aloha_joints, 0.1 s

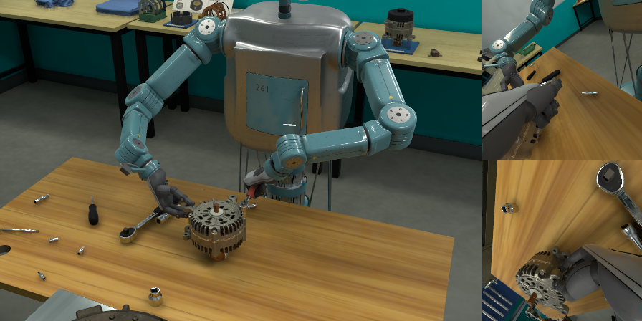R joints 52 34 -51 74 -79 61 -69, 564 -92 131, 13 99 1, 0 1 -100, 4, tips 17 38 122, 20 67 125, 4 48 118. L joints 74 33 -83 94 95 -60 -34, 433 64 97, -15 7 -99, 0 100 7, 0, tips 54 -100 78, 24 -43 57, 5 -40 54. Torso joints 288. Base. Camera 1671 512 958, -81 -33 -48, -38 93 -1
[1.291, 0.579, -1.453, 1.636, 1.655, -1.056, -0.596, 0.00, 0.054, -0.100, 0.078, 0.024, -0.043, 0.057, 0.005, -0.040, 0.054, 0.914, 0.594, -0.883, 1.288, -1.374, 1.072, -1.205, 0.04, 0.017, 0.038, 0.122, 0.020, 0.067, 0.125, 0.004, 0.048, 0.118, 0.288, 0.000, 0.000, 0.000]

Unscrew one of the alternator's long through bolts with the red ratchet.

[1.316, 0.526, -1.424, 1.391, 1.846, -1.375, -1.201, 0.00, 0.054, -0.100, 0.078, 0.023, -0.048, 0.055, 0.005, -0.046, 0.052, 0.909, 0.591, -0.883, 1.281, -1.372, 1.074, -1.213, 0.00, 0.022, 0.078, 0.097, 0.020, 0.033, 0.110, 0.004, 0.048, 0.118, 0.288, 0.000, 0.000, 0.000]
